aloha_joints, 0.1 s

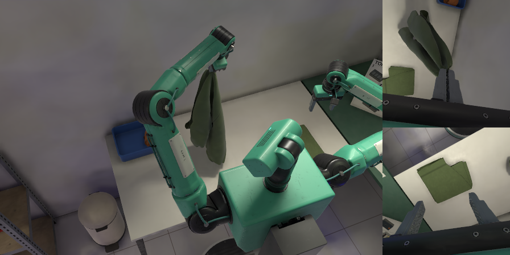R joints 133 85 -103 129 -67 111 -117, 362 -406 509, 0 -1 -100, 26 96 0, 77. L joints 148 12 -120 86 -50 77 -32, 580 19 680, 34 1 -94, 94 1 34, 2. Torso joints 787. Base. Camera -357 417 1650, 57 -19 -80, -32 -95 -1
[2.587, 0.215, -2.100, 1.494, -0.879, 1.342, -0.550, 0.02, 2.322, 1.477, -1.791, 2.253, -1.177, 1.931, -2.036, 0.70, 0.787, 0.000, 0.000, 0.000]

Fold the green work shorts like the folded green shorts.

[2.589, 0.215, -2.104, 1.502, -0.880, 1.333, -0.546, 0.00, 2.319, 1.479, -1.799, 2.258, -1.185, 1.923, -2.037, 0.70, 0.811, 0.000, 0.000, 0.000]
